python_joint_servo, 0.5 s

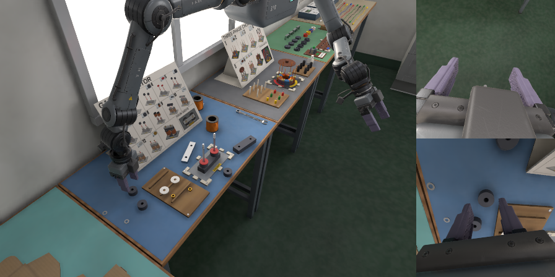R joints 4 95 -96 71 3 24 68, 25 -762 60, 0 0 -100, -39 92 0, 46. L joints 34 15 -68 94 19 -75 51, 563 0 175, 71 0 -71, 0 -100 0, 94. Torso joints 545. Base. Camera 647 -1016 799, -52 54 -66, 73 68 -1
right.servo_j([0.063, 1.658, -1.677, 1.240, 0.046, 0.418, 1.179])
right.gripper.move(0.046)
left.servo_j([0.587, 0.270, -1.195, 1.634, 0.335, -1.303, 0.883])
left.gripper.move(0.094)
torso.move(0.545)
base.move(0.000, 0.000, 0.000)

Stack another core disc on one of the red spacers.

right.servo_j([0.051, 1.540, -1.684, 1.113, 0.068, 0.424, 1.202])
